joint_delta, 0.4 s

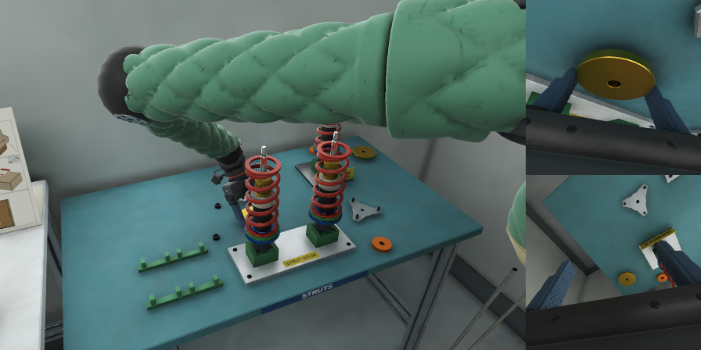R joints 91 40 -98 122 -93 84 -83, 627 -73 381, 0 0 -100, 25 97 0, 106. L joints 76 45 -119 80 116 -65 52, 698 343 21, -44 -25 -86, 50 -87 0, 86. Torso joints 815. Camera -136 605 744, 79 -27 -55, -31 -95 2

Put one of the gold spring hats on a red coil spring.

R499500499501498499501500 L552535497564497475533490 T502
